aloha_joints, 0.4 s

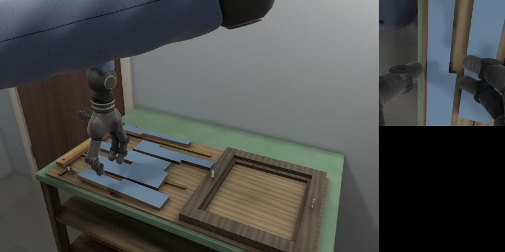R joints 108 35 -116 135 -66 1 167, 523 -118 102, -2 5 -100, 94 33 0, 49, tips 0 -36 177, 15 35 178, -15 35 178. Torso joints 636. Base. Camera 133 -842 648, 63 62 -47, 71 -70 1
[1.888, 0.613, -2.023, 2.354, -1.156, 0.010, 2.917, 0.32, 0.000, -0.036, 0.177, 0.015, 0.035, 0.178, -0.015, 0.035, 0.178, 0.636, 0.000, 0.000, 0.000]

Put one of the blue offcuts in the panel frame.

[1.868, 0.612, -2.030, 2.360, -1.153, -0.014, 2.918, 0.32, 0.000, -0.036, 0.176, 0.015, 0.035, 0.178, -0.015, 0.035, 0.178, 0.636, 0.000, 0.000, 0.000]
